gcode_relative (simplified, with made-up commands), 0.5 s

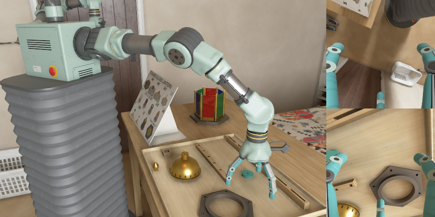R 70 -787 851, 0 -1 -100, -100 -1 0, 137, tips 0 -77 147, 66 38 147, -66 38 147. L 411 191 1203, 0 0 -100, -98 -22 0, 142, tips 0 82 147, 71 -41 147, -71 -41 147. Base. Camera -656 -939 1371, 78 52 -35, 54 -84 -4

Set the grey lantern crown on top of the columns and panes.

T1 G91 G1 X0.3 Y0.7 Z0.5 A0.0 B0.0 C0.0 S137.0
T2 G91 G1 X0.3 Y0.3 Z0.0
M100 (base) 59.2 51.2 -10.7
